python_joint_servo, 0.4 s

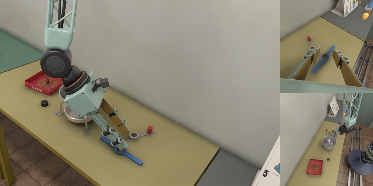R joints -12 54 139 -123 46 17, 621 -82 77, 34 -54 -77, -85 -53 0, 61. Torso joints 166. Camera 71 -470 714, 71 44 -55, 59 -80 12
arm.servo_j([-0.209, 0.937, 2.433, -2.147, 0.795, 0.303])
arm.gripper.move(0.061)
torso.move(0.166)

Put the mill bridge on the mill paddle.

arm.servo_j([-0.209, 0.945, 2.434, -2.160, 0.798, 0.317])
